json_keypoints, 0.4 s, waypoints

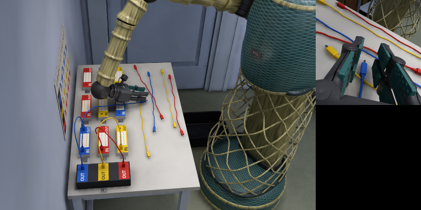R 617 -285 55, -89 13 -44, 14 99 0, 26. Camera 1385 810 1219, -46 -58 -68, -81 59 4
{"arm": {"points": [723.6, -300.1, 108.1, 613.7, -307.7, 55.3, 620.2, -262.2, 55.3]}}

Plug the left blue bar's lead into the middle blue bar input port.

{"arm": {"points": [724.4, -298.1, 105.1, 615.5, -307.3, 50.6, 621.3, -262.2, 50.4]}}
